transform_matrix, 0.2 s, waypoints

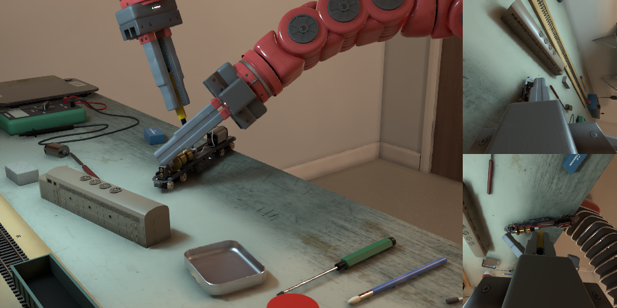R 594 -256 949, -15 27 -95, -97 -25 8, 10. L 655 -185 899, 79 -23 -57, 43 -45 78, 0. Camera 991 447 1140, -54 -78 -32, -82 58 -3
right matrix: 0.212 -0.966 -0.149 0.594 -0.932 -0.246 0.265 -0.256 -0.293 0.083 -0.953 0.949; gripper: 0.010
left matrix: 0.433 0.434 0.790 0.655 0.864 -0.449 -0.228 -0.185 0.256 0.781 -0.570 0.899; gripper: 0.000

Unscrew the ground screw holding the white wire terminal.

right matrix: 0.305 -0.941 -0.148 0.593 -0.905 -0.335 0.263 -0.253 -0.297 0.054 -0.953 0.948; gripper: 0.001
left matrix: 0.437 0.440 0.785 0.655 0.863 -0.451 -0.228 -0.185 0.254 0.777 -0.577 0.897
